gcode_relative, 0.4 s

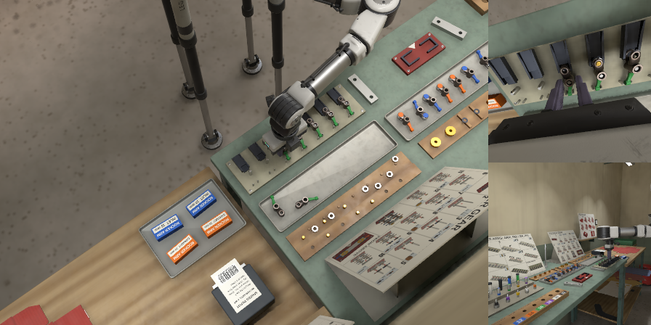R 641 -61 887, -1 0 -100, -22 97 0, 23. Base. Camera 1161 -326 2236, -36 10 -93, 40 92 -5

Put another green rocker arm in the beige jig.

G91 G1 X1.3 Y0.7 Z7.4 A0.0 B0.0 C0.0 S31.5
